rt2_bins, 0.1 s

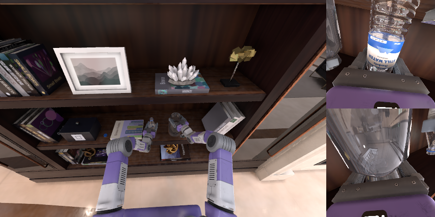R 714 -133 196, 88 47 1, -47 88 0, 85. L 708 55 133, 97 -25 0, 25 97 1, 66. Camera 55 -4 907, 74 -3 -67, -5 -100 0

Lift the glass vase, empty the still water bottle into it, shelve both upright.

0 128 128 125 128 128 128 51 128 128 124 128 128 128 92
